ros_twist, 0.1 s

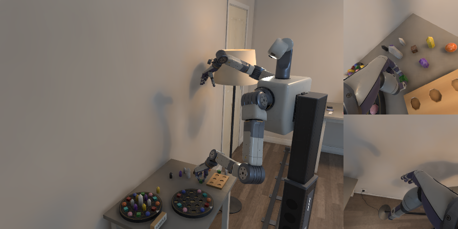R 606 -54 572, 0 0 -100, 100 0 0, 96, tips 15 -12 123, 21 106 124, 4 106 125, -13 107 122, -28 104 102. L 382 249 23, -1 0 -100, -94 -35 1, 6, tips 15 -32 124, 15 -61 125, 7 -44 67, -10 -40 59, -21 -40 54. Camera -528 1269 886, 72 -62 -30, -66 -75 -2

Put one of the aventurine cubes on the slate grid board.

right_twist: {linear: {x: 0.000, y: 0.000, z: 0.000}, angular: {x: 0.00, y: 0.00, z: 0.00}}
right_gripper: {position: 0.096}
right_thumb: {thumb_x: 0.000, thumb_y: 0.000, thumb_z: 0.000}
right_index: {index_x: 0.000, index_y: 0.000, index_z: 0.000}
right_middle: {middle_x: 0.000, middle_y: 0.000, middle_z: 0.000}
right_ring: {ring_x: 0.000, ring_y: 0.000, ring_z: 0.000}
right_little: {little_x: 0.000, little_y: 0.000, little_z: 0.000}
left_twist: {linear: {x: 0.000, y: 0.000, z: 0.000}, angular: {x: 0.00, y: 0.00, z: 0.00}}
left_gripper: {position: 0.000}
left_thumb: {thumb_x: 0.000, thumb_y: 0.000, thumb_z: 0.000}
left_index: {index_x: 0.000, index_y: 0.000, index_z: 0.000}
left_middle: {middle_x: 0.000, middle_y: 0.000, middle_z: 0.000}
left_ring: {ring_x: 0.000, ring_y: 0.000, ring_z: 0.000}
left_little: {little_x: 0.000, little_y: 0.000, little_z: 0.000}
